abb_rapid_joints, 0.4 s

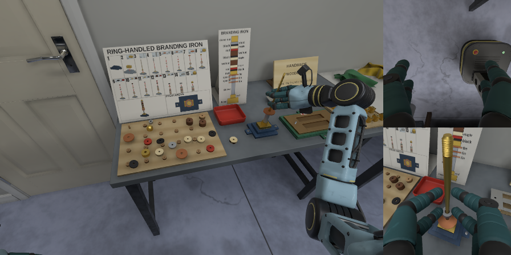R joints 22 23 28 104 50 -88 57, 572 -405 943, 79 30 -53, 35 -94 1, 12, tips 19 -14 131, 19 14 131, -19 15 131, -19 -15 131. L joints 85 114 -105 143 -105 76 -59, 251 369 789, 0 0 -100, 0 -100 0, 112, tips 19 66 131, 19 -66 131, -19 -66 131, -19 66 131. Torso joints 600. Base. Head -12 45. Camera 131 -17 1302, 69 -15 -71, -21 -98 0
T_ROB_R: MoveAbsJ [22.3,23.0,28.5,103.9,50.1,-87.7,57.2], vmax, fine, tool0;
T_ROB_R: g_MoveTo 11.6;
T_ROB_R: Set_thumb [18.6,-14.0,131.3];
T_ROB_R: Set_index [18.6,13.8,131.2];
T_ROB_R: Set_middle [-18.6,14.7,131.2];
T_ROB_R: Set_ring [-18.6,-14.5,130.8];
T_ROB_L: MoveAbsJ [84.6,113.8,-105.3,143.4,-105.1,76.3,-58.9], vmax, fine, tool0;
T_ROB_L: g_MoveTo 111.7;
T_ROB_L: Set_thumb [18.6,66.1,131.0];
T_ROB_L: Set_index [18.6,-66.1,131.0];
T_ROB_L: Set_middle [-18.6,-66.1,131.0];
T_ROB_L: Set_ring [-18.6,66.1,131.0];
Set_torso [599.7];
Set_base [0.0,0.0,0.0];
Set_head [-11.9,44.9];

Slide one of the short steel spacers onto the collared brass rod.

T_ROB_R: MoveAbsJ [21.3,22.5,28.6,103.7,50.1,-86.9,56.4], vmax, fine, tool0;
T_ROB_R: g_MoveTo 12.0;
T_ROB_R: Set_thumb [18.6,-14.2,131.3];
T_ROB_R: Set_index [18.6,14.1,131.3];
T_ROB_R: Set_middle [-18.6,4.6,128.2];
T_ROB_R: Set_ring [-18.6,-5.7,127.3];
